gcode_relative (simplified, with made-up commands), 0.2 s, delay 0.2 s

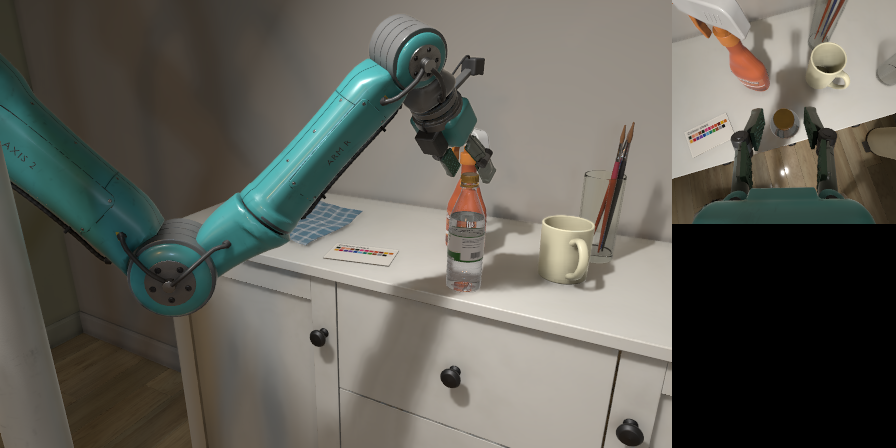R 900 -393 199, 67 -3 -74, -5 -100 0, 48. Camera 199 -764 388, 69 64 -33, 67 -74 -3

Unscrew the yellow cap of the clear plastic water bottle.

G91 G1 X0.4 Y0.0 Z-0.1 A0.1 B0.0 C-8.0 S48.5
